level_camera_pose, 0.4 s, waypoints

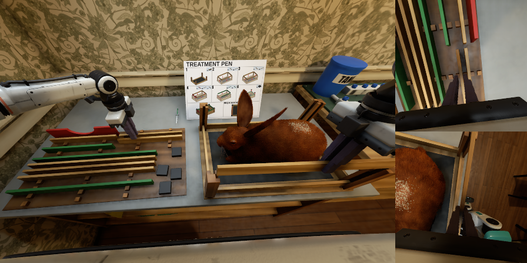R 357 342 162, 0 98 -19, 5 -19 -98, 9. L -292 472 378, -1 100 0, -8 0 100, 15. Base. Head -3 50. Camera 1340, 0 77 64, 100 0 0
R589586291500598481505481402009 L427618344499600500492500600015 B500500500 E500500

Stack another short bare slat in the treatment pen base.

R589586291500598480505480402000 L427618344499600501492499600015 E500499
